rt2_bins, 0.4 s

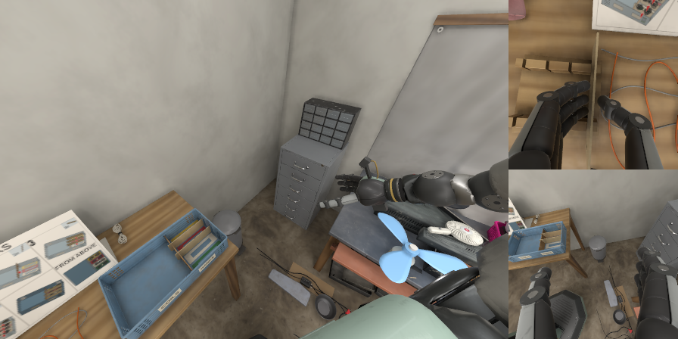R 400 -394 406, 68 38 -62, 43 -90 -8, 126, tips 0 -75 145, 23 74 147, 0 74 147, -23 74 147. L 289 716 52, 43 24 -87, 49 -87 1, 12, tips 0 16 144, 23 -13 147, 0 -14 146, -23 -13 147. Base. Camera 132 -28 816, 73 -26 -64, -33 -94 0

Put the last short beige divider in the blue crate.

0 128 128 128 128 128 128 0 128 128 128 128 128 128 128 128 128 128 128 128 128 128 128 128 128 128 255 128 125 128 128 132 128 128 132 128 128 128 127 128 128 128
